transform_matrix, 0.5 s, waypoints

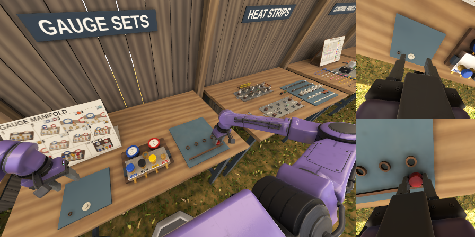R 402 -417 16, 0 0 -100, 3 -100 0, 34. L 427 305 143, 0 0 -100, 19 -98 0, 50. Base. Camera 124 -32 644, 64 -28 -72, -40 -92 0
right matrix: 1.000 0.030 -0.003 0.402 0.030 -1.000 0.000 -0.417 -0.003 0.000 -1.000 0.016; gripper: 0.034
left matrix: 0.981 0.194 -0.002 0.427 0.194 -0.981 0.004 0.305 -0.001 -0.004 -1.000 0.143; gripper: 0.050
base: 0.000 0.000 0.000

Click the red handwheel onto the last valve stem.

right matrix: 1.000 0.030 -0.005 0.403 0.030 -1.000 0.001 -0.401 -0.005 -0.001 -1.000 0.084; gripper: 0.025
left matrix: 0.981 0.194 -0.002 0.427 0.194 -0.981 0.004 0.305 -0.002 -0.004 -1.000 0.143
base: 0.000 0.000 0.001
